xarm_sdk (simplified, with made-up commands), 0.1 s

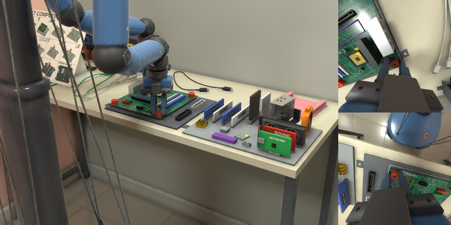R 314 -154 861, 0 0 -100, -44 90 0, 23. L 522 56 861, 0 0 -100, 57 82 0, 30. Base. Camera -798 -1001 1489, 74 53 -42, 58 -82 -3
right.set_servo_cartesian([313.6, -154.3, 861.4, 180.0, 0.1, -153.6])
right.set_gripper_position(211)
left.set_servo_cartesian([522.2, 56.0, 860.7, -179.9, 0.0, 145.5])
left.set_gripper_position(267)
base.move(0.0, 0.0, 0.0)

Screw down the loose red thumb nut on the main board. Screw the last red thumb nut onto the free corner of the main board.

right.set_servo_cartesian([313.8, -154.3, 860.2, 180.0, 0.1, -153.6])
right.set_gripper_position(347)
left.set_servo_cartesian([522.0, 56.1, 860.4, -179.9, -0.1, 145.1])
left.set_gripper_position(149)
base.move(0.0, -0.1, 0.0)
